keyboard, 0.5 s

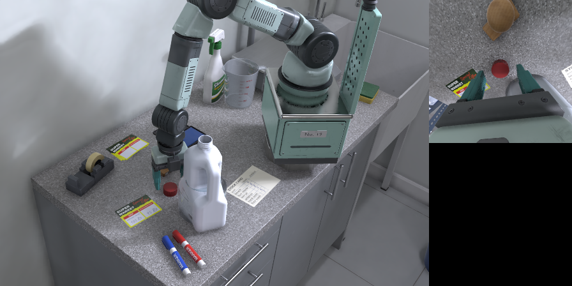R -70 1026 1083, 0 100 0, 94 0 34, 68. Camera 1069, 3 63 78, 100 -6 0

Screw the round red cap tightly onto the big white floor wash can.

> d1 f23
